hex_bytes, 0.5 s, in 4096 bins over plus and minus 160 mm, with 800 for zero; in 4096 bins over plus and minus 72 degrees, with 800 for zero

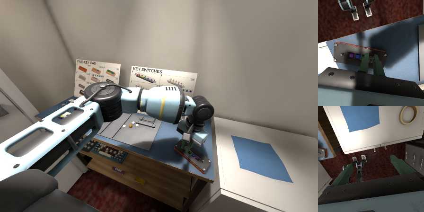R 454 271 81, 0 100 0, 95 0 -32, 110. L 119 431 268, -12 99 -12, -68 0 73, 14. Base. Camera 471, 0 60 80, 100 0 0

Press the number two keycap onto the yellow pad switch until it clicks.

8008008008008008000007DD7F78BF800800800F60800800800
